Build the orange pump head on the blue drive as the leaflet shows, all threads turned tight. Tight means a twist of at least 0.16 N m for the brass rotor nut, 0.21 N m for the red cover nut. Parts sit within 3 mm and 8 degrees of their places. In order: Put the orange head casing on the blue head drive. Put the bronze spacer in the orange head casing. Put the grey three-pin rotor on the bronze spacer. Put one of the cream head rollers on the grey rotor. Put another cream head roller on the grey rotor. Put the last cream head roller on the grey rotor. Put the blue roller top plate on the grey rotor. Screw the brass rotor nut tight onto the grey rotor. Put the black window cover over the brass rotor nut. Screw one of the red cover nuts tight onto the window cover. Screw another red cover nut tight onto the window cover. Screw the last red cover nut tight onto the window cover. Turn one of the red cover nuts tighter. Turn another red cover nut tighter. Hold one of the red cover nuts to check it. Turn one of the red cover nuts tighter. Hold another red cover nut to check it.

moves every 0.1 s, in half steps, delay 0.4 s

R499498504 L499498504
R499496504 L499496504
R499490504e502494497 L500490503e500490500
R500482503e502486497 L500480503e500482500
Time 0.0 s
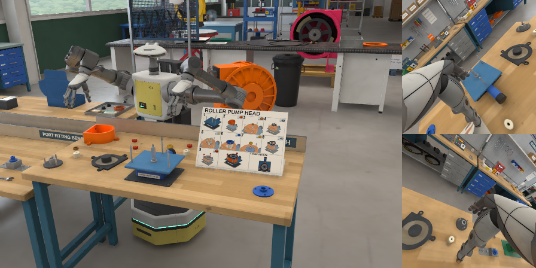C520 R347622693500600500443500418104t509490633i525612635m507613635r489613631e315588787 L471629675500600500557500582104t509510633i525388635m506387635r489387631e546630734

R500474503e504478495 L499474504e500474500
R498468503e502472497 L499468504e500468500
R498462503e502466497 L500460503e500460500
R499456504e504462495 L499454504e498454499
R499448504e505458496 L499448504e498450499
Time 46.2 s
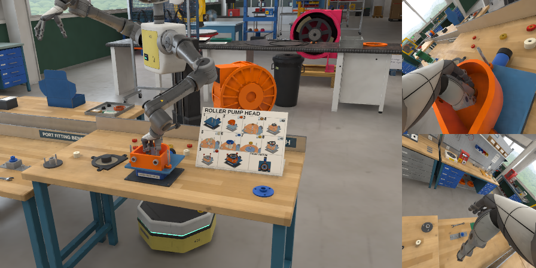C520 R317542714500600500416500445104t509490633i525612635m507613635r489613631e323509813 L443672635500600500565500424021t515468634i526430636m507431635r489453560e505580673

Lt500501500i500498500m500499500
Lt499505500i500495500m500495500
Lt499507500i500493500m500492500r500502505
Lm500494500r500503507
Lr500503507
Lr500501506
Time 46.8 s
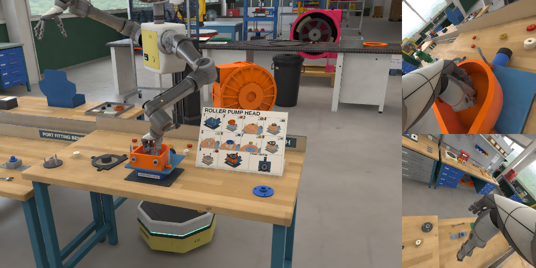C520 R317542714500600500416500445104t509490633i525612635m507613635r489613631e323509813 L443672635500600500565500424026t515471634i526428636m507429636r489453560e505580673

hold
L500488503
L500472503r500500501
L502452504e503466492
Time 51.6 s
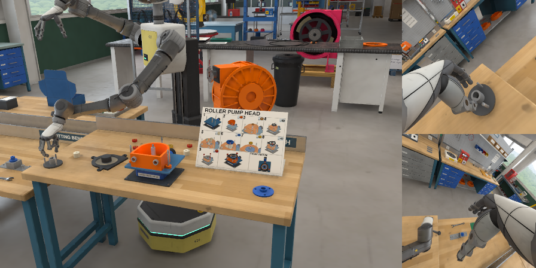C520 R316542714500600500416500445104t509490633i525612635m507613635r489613631e323509813 L308679670500600500549500587044t514479634i525419636m507419636r489457571e409617705

hold
hold
hold
L503498502t500498500i500503499m500502499
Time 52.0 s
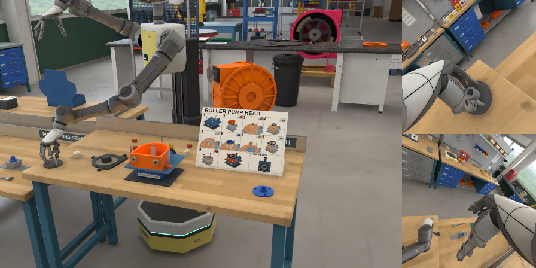C520 R316542714500600500416500445104t509490633i525612635m507613635r489613631e323509813 L308687670500600500549500587044t514479634i525419636m507419636r489457571e407618709

Lt501495500i500507499m500506499
Lt501492500i500509500m500509500
Lt502490500i500510500m500510500
Lt502490500i500510500m500510500
Lt500502500i500502500m500501500
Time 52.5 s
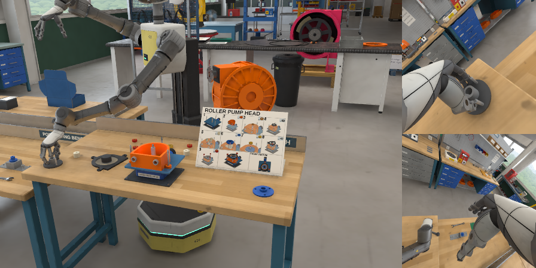C520 R316542714500600500416500445104t509490633i525612635m507613635r489613631e323509813 L308688669500600500549500587043t514479634i525420636m507420635r489457571e407618709

Lt501489497i499505498m500505498r500500499
Lt502475492i498511496m499511495r500500497
Lt503470489i498513495m499513494
Lt502476492i499511496m500510495r500500497
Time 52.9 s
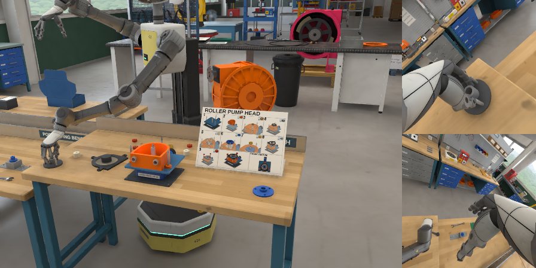C520 R316542714500600500416500445104t509490633i525612635m507613635r489613631e323509813 L308688669500600500549500587026t515472635i525430636m507429636r489457571e407618709

Lt502476492i499513496m500512495r500500497
Lt502477492r500500497
Lt502476492r500499497
Lt502476492r500499497
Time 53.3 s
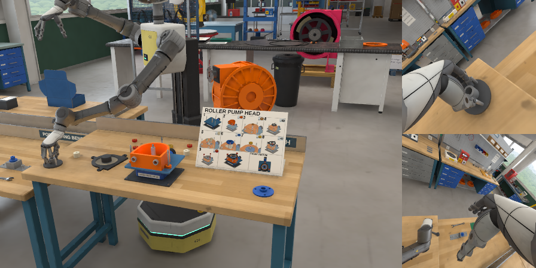C520 R316542714500600500416500445104t509490633i525612635m507613635r489613631e323509813 L308688670500600500549500587023t515470634i525431635m506430635r489457569e407618709

Lt502476492r500499497
L502494504t502476492r500499497
L502478504498502499500t502476492e496486492
L506460502498506499500t502477493i497513496r500499498
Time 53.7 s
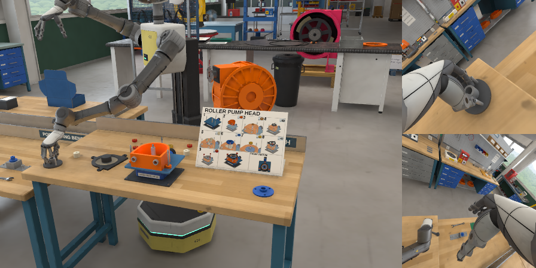C520 R316542714500600500416500445104t509490633i525612635m507613635r489613631e323509813 L308688669500600500549500587023t515470634i526431635m507430635r489456565e407618709

L518440496500516500500t502473491i497515495m500514495r500499499
L536430495502526501500t503470489i497516495m500515494
L553428489500534500500t503466487i497518494m499517493
L565436486500538500500t503467487m499517492
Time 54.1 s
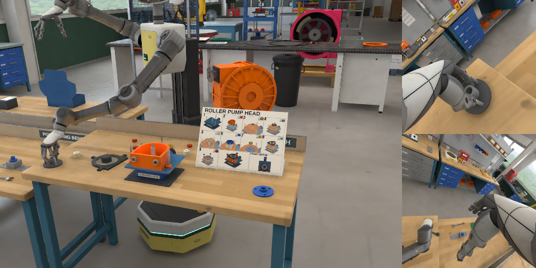C520 R316542714500600500416500445104t509490633i525612635m507613635r489613631e323509813 L308687670500600500550500587023t515470634i527431635m507430635r489455561e408617708

L572446484501538498500t503467487
L575450483501538498500t503467487e586472437
L575454483502536501500t503467487e587464440
L578456483502536501500t503467487
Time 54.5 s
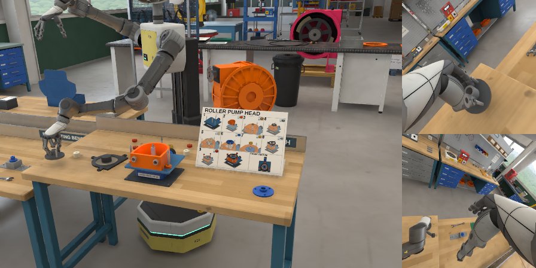C520 R316542714500600500416500445104t509490633i525612635m507613635r489613631e323509813 L315674668500600499565501576023t515469634i526431636m507430636r489454560e421617696

L579458484501538498500t503467487
L579460481501538498500t503467487
L580462482500538500500t503467487
L580464482500538500500t503467487
